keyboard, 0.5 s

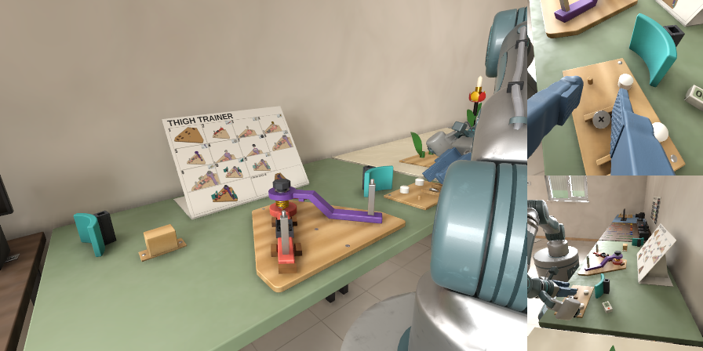R 456 263 742, -79 61 -8, -1 13 99, 38. Base. Camera 321, -2 29 96, 100 7 0

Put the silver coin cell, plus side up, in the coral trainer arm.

> d4 f21 w2 i3 l7 x11
